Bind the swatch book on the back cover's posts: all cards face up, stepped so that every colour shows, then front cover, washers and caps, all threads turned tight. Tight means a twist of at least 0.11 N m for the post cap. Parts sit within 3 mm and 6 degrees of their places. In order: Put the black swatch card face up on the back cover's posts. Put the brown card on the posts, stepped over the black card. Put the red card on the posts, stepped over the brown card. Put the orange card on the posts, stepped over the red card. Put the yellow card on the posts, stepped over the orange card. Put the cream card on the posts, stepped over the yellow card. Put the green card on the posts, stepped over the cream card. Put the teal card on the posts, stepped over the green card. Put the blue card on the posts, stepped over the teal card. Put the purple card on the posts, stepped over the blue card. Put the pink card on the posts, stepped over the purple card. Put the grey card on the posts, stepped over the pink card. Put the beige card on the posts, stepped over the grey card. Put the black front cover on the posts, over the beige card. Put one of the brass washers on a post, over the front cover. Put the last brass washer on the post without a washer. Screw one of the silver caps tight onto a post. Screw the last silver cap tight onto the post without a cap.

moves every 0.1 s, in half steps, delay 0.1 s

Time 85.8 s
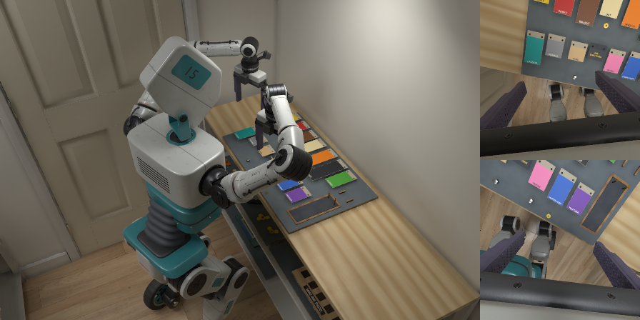C544 R526778539500600500571500430128e532716464 L507779617500600500571500430128e433724628

hold
B495500499
B482500498
B466500496
B456500495
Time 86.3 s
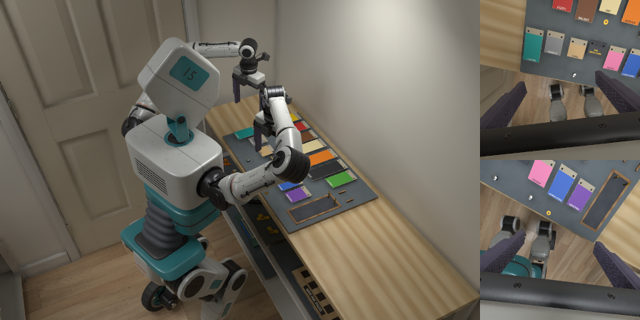C544 R523779536500600500571500430128e530716462 L504780614500600500571500430128e431724626

B457500495
B468500496
B485500498
B497500496
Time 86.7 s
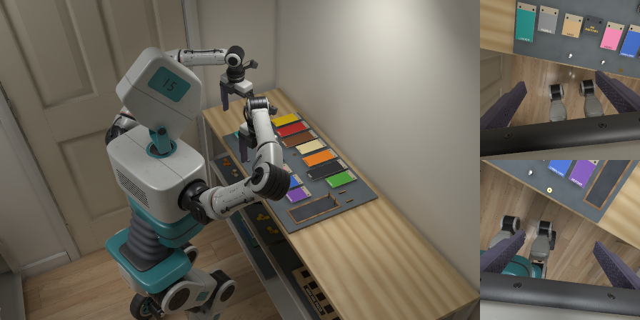C544 R510778522500600500570500429128e517716448 L493779600500600500570500429128e421724614

B502500490
B502500481
B501500473
B500500465
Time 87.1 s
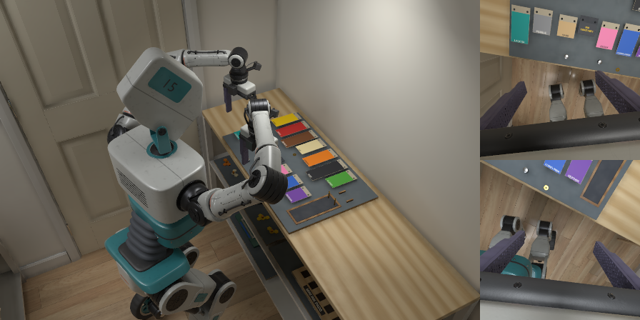C544 R512778518500600500566500425128e513716443 L498779597500600500566500425128e426724613

L502500499 B499500457
R500500497 B499500450
B500500443
L502500499 B500500438
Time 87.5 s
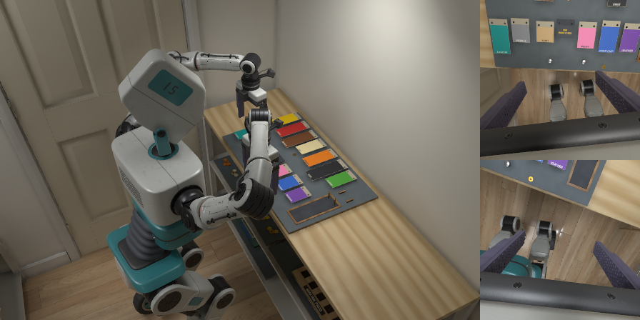C544 R512778503500600500554500416128e502716429 L510779584500600500554500416128e441724611

B500500433
B500500428
B500500424
B500500422
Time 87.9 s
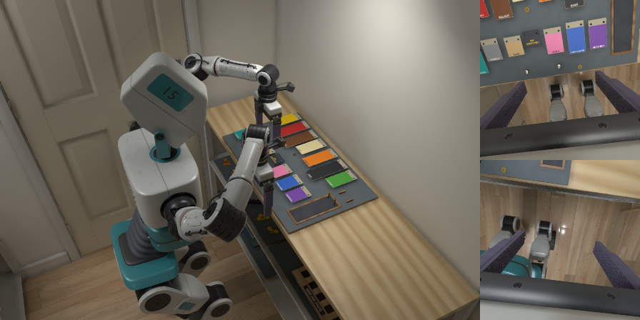C544 R508778483500600500534500406128e482716413 L524779562500600500534500406128e463724603

B500500420
B500500419
B500500419
B500500420
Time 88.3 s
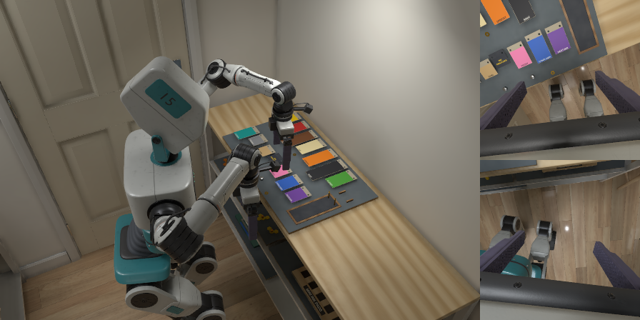C544 R498778462500600500510500401128e456716400 L534779534500600500510500401128e484724589

B500500422
B500500424
B500500428
B500500432
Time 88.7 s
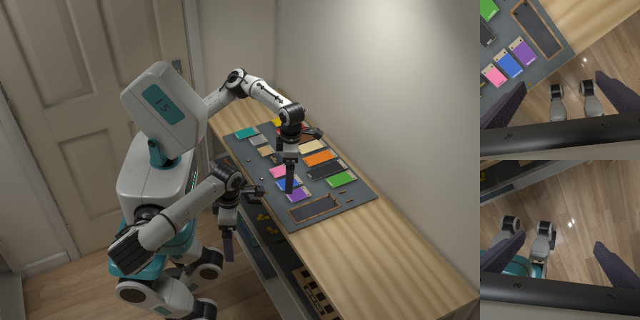C544 R487778447500600500489500401128e435716395 L536779510500600500489500401128e497724576

B500500438
B500500443
B500500450
B500500457
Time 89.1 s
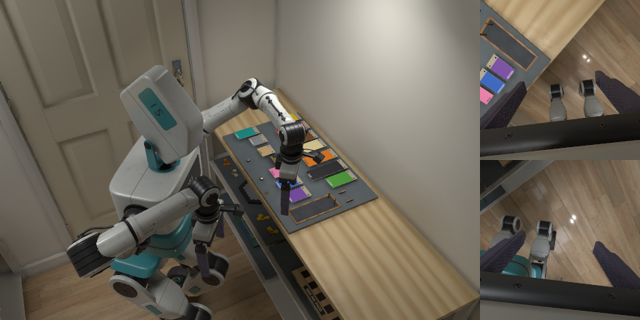C544 R474778435500600500471500404128e413716394 L534779488500600500471500404128e509724560

B500500464
L501500502 B500500472
R501500502 B500500480
L500500503 B500500489
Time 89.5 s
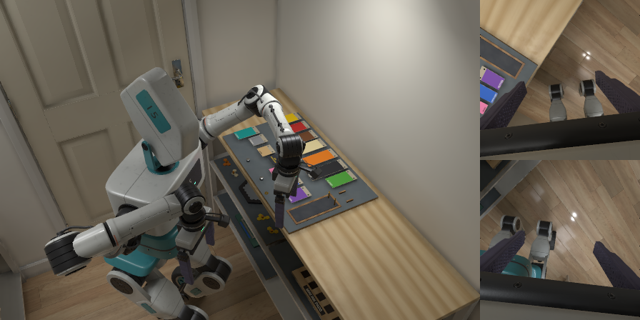C544 R465778430500600500461500408128e398716396 L531779476500600500461500408128e514724548

L500500503
hold
hold
hold
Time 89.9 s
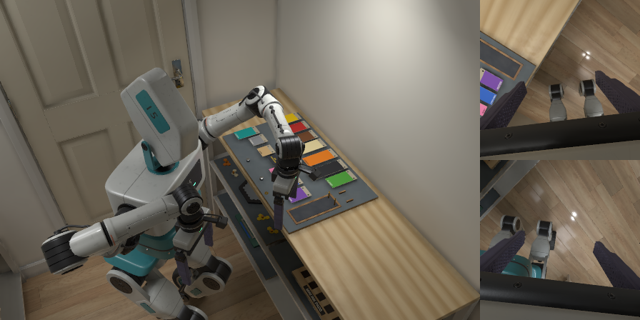C544 R465778430500600500461500408128e398716396 L531779476500600500461500408128e514724548

L516512528500492500460
L534522559500482500460
L545530578500480500460
L549532583500480500500e512514573
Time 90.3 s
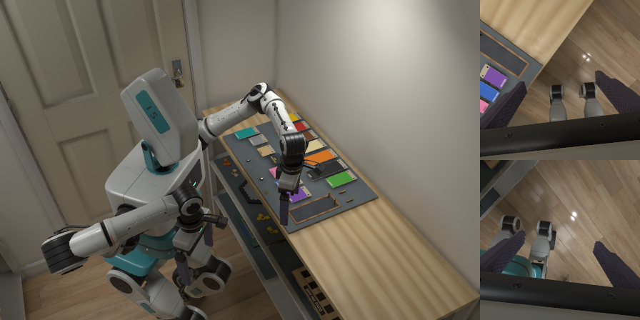C544 R465778430500600500460500408128e398716396 L536782484500600500469500405128e516725554

L550534585500480500500e507514574
L550534588500480500500e507520570
L550534588501480502460e504524566
L551534586501480502460e501524562
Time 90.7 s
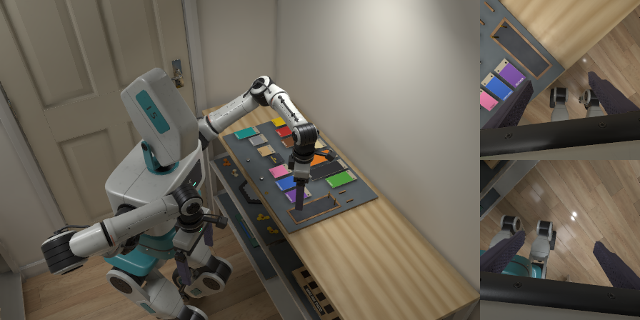C544 R465778430500600500460500408128e397716396 L548791506500600499485499401085e519731575

L551534586502480499477
L549534586502480499500
L550532588502480499500
L551534586502480499500e494524546
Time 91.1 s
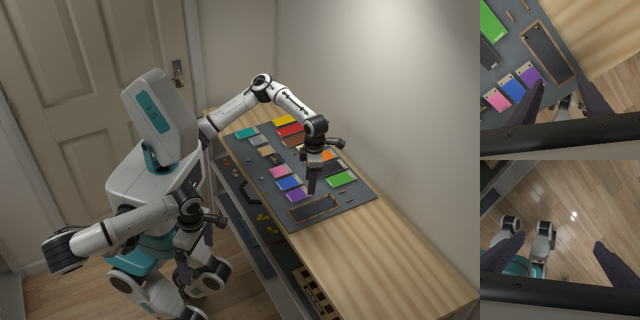C544 R465778430500600500460500408128e397716396 L558798522500600499499499400062e519735585

L551534586500480500500e494522542
L551532586500480500500e493524538
L551534586502480499500e494524532
L550534585502480499500e496524528
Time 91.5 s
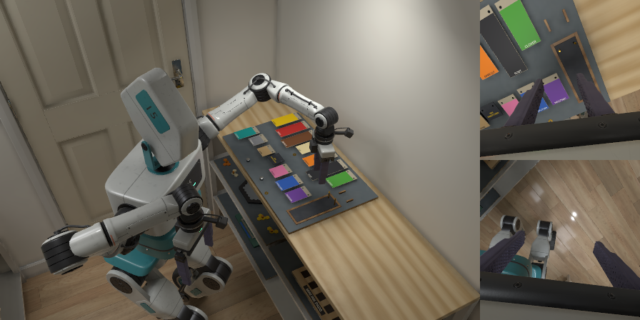C544 R465778430500600500460500408128e397716396 L569805541500600499514499401062e517741595

L550534588502480499500e498524524
L550534588502480499500e499524518
L551534586502480499500e501522512
L550534585502482499500e506530508
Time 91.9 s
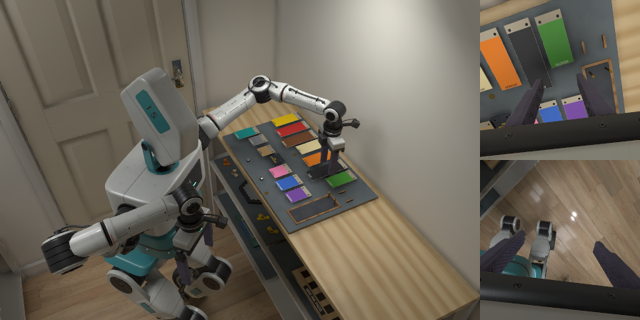C544 R465778430500600500460500408128e398716396 L580813561500600500529500404062e516747600

L549538583500482500500
L544542577500484500500
L536540558500490497500
L526536538
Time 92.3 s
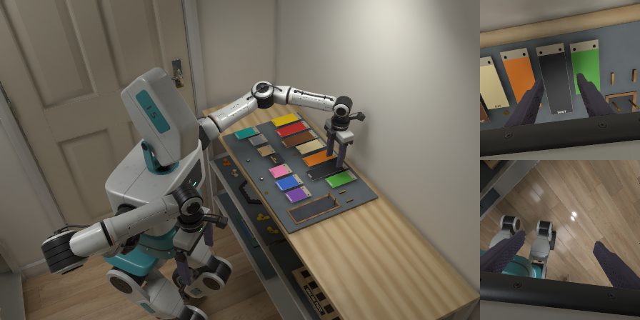C544 R465778430500600500460500408128e397716396 L590821578499600499541500409062e519753600

L513522520
hold
hold
hold
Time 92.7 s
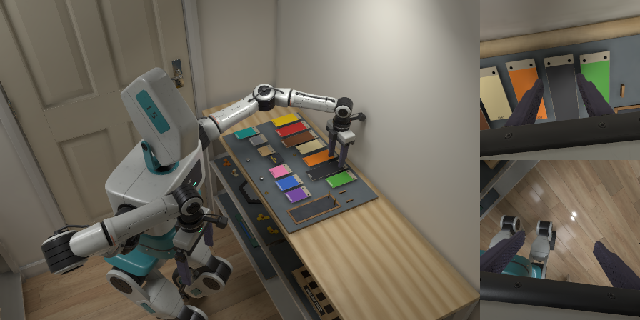C544 R465778430500600500460500408128e398716396 L593825582500600500542500409062e519756600

L502518499
L503534498
L503530498
L502518499
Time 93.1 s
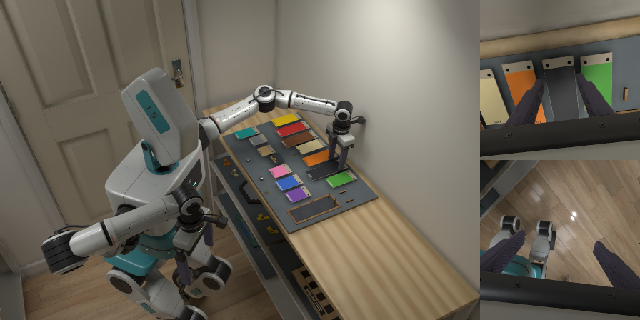C544 R465778430500600500460500408128e398716396 L593830582500600500542500409062e520757600

L500514500
L500514500
L500508500
hold
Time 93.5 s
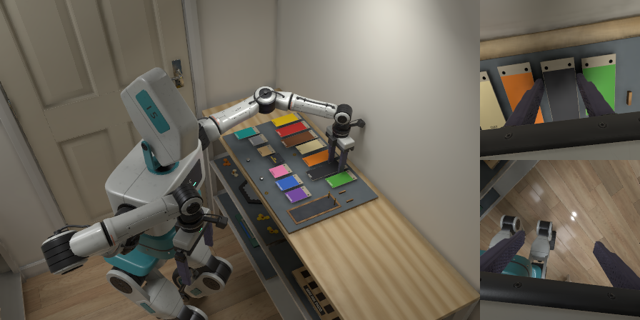C544 R465778430500600500460500408128e398716396 L593833582500600500542500409062e520759600

L500500500500500500495
hold
L500500497500500500495
hold
L500500500500500500495
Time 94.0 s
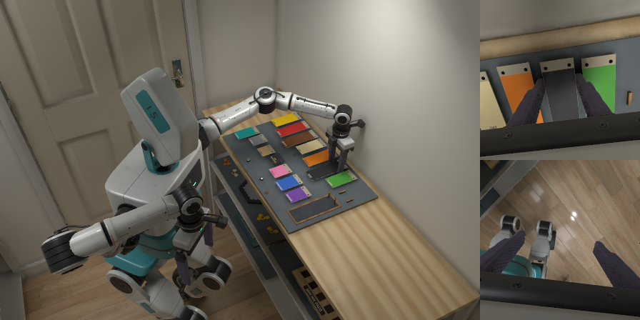C544 R465778430500600500460500408128e398716396 L593833581500600500542500409058e520759600

hold
L500500500500500500495
hold
L500500500500500500504
hold
L500498500
L500490500
L500478497
L494454485
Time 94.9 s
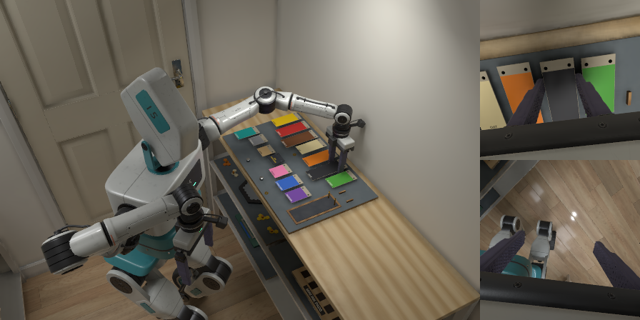C544 R465778430500600500460500408128e398716396 L593831581500600500542500409057e520758600

L486434468e495466496
L470448440
L459476414501500502500
L454494404
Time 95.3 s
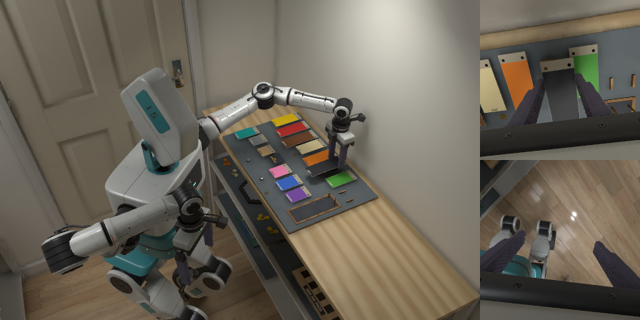C544 R465778430500600500460500408128e398716396 L588821571501600500542500409057e519753600

L452500398e503488488
L452500398e506484481
L454500400e510484473
L453500403e512486469
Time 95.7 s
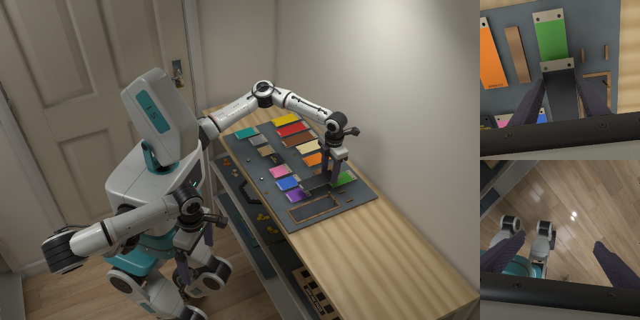C544 R465778430500600500460500408128e398716396 L579820552501600501542501409057e519750597

L454502404e514490465
L462506421e512492466
L473508443e508494474
L486506471
